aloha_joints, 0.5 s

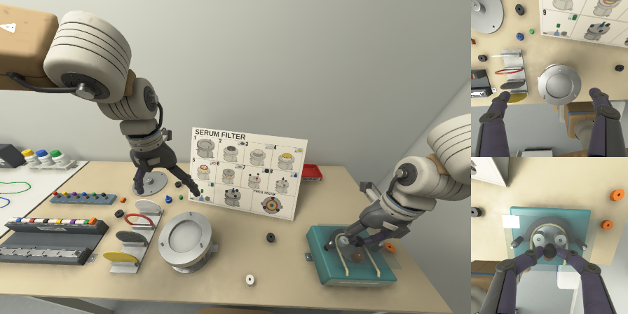R joints 125 49 -123 131 -71 12 -103, 306 -313 127, 0 0 -100, 1 -100 0, 16, tips 0 -16 146, 0 17 146. L joints 132 23 -113 109 -72 33 -96, 363 190 230, 0 0 -100, 0 -100 0, 126, tips 0 75 146, 0 -74 147. Torso joints 473. Base. Camera 109 3 554, 78 4 -63, 4 -100 0
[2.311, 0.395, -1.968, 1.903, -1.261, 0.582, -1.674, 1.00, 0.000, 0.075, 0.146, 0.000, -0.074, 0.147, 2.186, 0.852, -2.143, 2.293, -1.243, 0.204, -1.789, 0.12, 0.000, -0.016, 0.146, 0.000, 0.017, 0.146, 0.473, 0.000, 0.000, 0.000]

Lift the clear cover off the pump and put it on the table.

[2.311, 0.395, -1.969, 1.902, -1.261, 0.582, -1.676, 1.00, 0.000, 0.075, 0.146, 0.000, -0.074, 0.147, 2.247, 0.823, -2.113, 2.148, -1.303, 0.328, -1.903, 0.01, 0.000, 0.005, 0.136, 0.000, -0.013, 0.131, 0.473, 0.000, 0.000, 0.000]
